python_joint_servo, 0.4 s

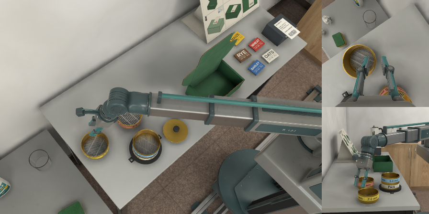R joints -45 90 120 173 7 -64 165, 641 615 76, 24 38 -89, 85 -53 0, 30. Torso joints 595. Camera 230 784 1135, 26 -36 -89, -67 -74 10
arm.servo_j([-0.777, 1.564, 0.120, 0.173, 0.120, -1.112, 2.877])
arm.gripper.move(0.030)
torso.move(0.595)

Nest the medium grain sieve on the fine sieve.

arm.servo_j([-0.778, 1.528, 0.121, 0.174, 0.121, -1.076, 2.874])
arm.gripper.move(0.027)
